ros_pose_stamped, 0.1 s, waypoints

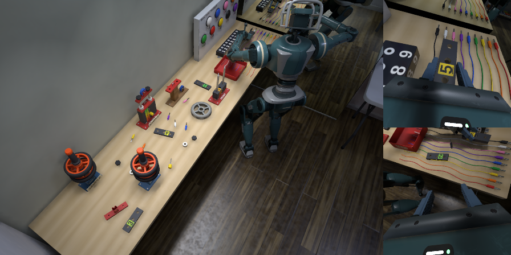R 440 -258 200, 14 66 -74, 98 -21 0, 66. L 673 12 58, 58 -61 -55, -72 -69 1, 44. Base. Camera -1274 921 1521, 58 -11 -81, -20 -98 -1
right_pose: {position: {x: 0.4398, y: -0.2581, z: 0.2004}, orientation: {x: -0.723, y: -0.587, z: -0.284, w: 0.227}}
right_gripper: {position: 0.0659}
left_pose: {position: {x: 0.6735, y: 0.0117, z: 0.0577}, orientation: {x: 0.811, y: -0.341, z: 0.436, w: 0.191}}
left_gripper: {position: 0.0439}
base: {forward: 0.0000, left: 0.0000, turn_left: 0.000}

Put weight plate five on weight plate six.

right_pose: {position: {x: 0.4390, y: -0.2576, z: 0.2003}, orientation: {x: -0.722, y: -0.588, z: -0.285, w: 0.228}}
left_pose: {position: {x: 0.6548, y: 0.0188, z: 0.1232}, orientation: {x: 0.787, y: -0.389, z: 0.428, w: 0.214}}
left_gripper: {position: 0.0340}
base: {forward: 0.0002, left: 0.0002, turn_left: 0.000}
